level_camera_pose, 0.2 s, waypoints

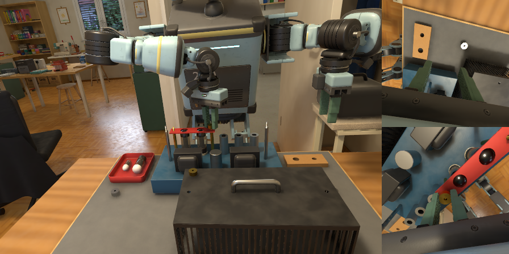R 36 328 736, 0 100 0, -78 1 63, 20. L 354 281 630, 0 100 0, -12 0 -99, 50. Base. Camera 691, -4 41 91, 100 9 0
R509582434500600500422501563020 L588570407500600500488500401050 B500500500

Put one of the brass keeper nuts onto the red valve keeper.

R509582434501600500504500600000 L588570407501600499490499401050 B501500500
